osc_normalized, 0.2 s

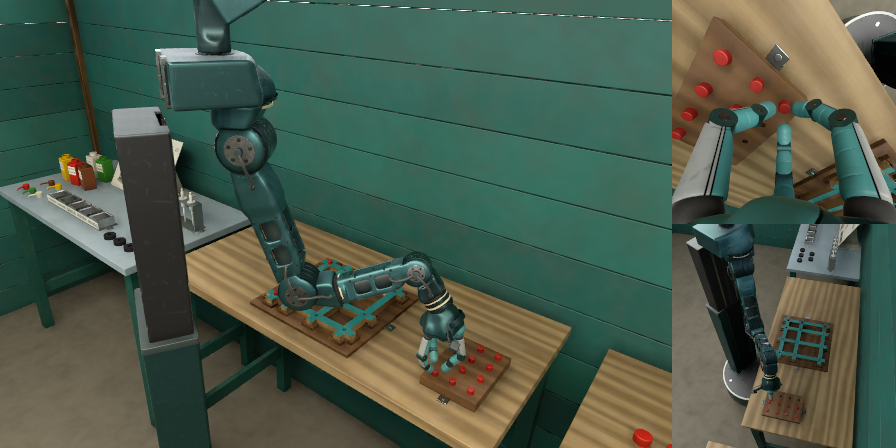R 443 -228 58, 0 0 -100, -65 76 0, 24, tips 0 -20 153, 18 10 153, -18 10 153. Base. Camera -144 -969 836, 36 83 -43, 92 -39 2

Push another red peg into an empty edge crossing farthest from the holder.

[-0.005, -0.004, -0.038, -0.011, -0.009, 0.000, 0.76, 0.000, 0.031, 0.000, -0.031, -0.018, 0.000, 0.030, -0.020, 0.000, 0.000, 0.000, 0.000]
